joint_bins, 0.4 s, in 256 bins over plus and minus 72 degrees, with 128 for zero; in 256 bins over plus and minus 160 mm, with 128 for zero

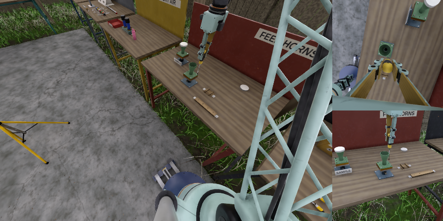R joints -23 39 80 3 60 -48, 840 354 269, 0 4 -100, 94 -35 -1, 31. Torso joints 143. Camera 42 241 710, 49 25 -84, 45 -89 0

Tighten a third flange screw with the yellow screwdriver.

128 131 122 129 133 74 0 128
